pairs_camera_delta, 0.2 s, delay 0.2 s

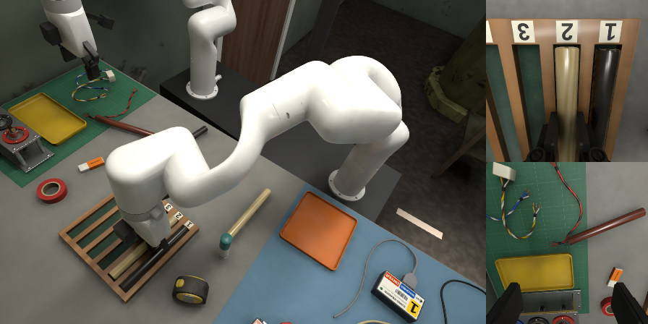R -406 -244 778, -14 61 78, 77 56 -30, 89. L -208 167 681, -14 61 78, 78 55 -29, 19. Camera 705, 14 -61 -78

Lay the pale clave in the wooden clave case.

R: position x=+0 y=+0 z=+0 | L: position x=+0 y=+0 z=+0 rotation rx=+0.0 ry=-0.1 rz=+0.0 grip=+12
